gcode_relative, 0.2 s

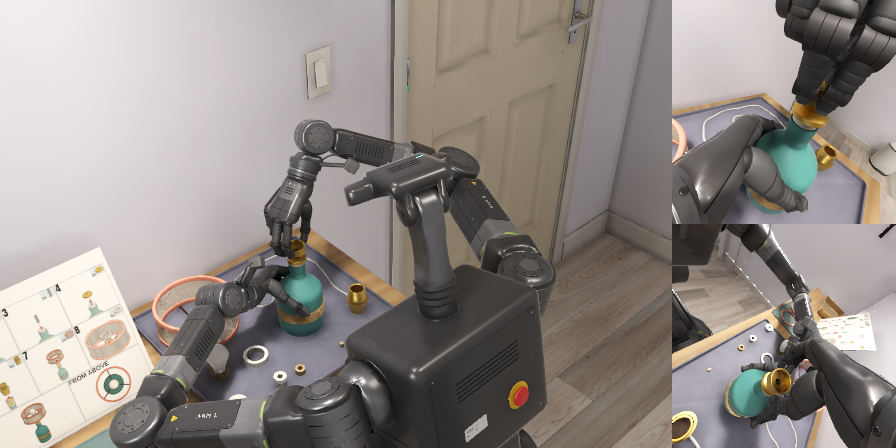R 495 -28 965, 0 0 -100, -28 96 0, 41, tips 15 19 124, 24 74 125, 7 74 126, -10 40 66, -21 39 59. L 493 -33 838, -40 -71 -58, -86 50 -2, 96, tips 15 12 122, 23 -105 124, 4 -96 126, -12 -96 122, -28 -97 106. Base. Camera -534 694 1910, 63 -51 -58, -65 -76 -3

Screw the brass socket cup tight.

T1 G91 G1 X0.1 Y2.0 Z0.0 A0.3 B-0.2 C9.8 S31.9
T1 M100 (thumb) 0.1 2.8 0.1
T1 M100 (index) 0.0 -1.7 0.0
T1 M100 (middle) 0.0 -3.5 0.0
T2 G91 G1 X0.2 Y0.8 Z0.0 A0.0 B0.0 C0.0 S83.5
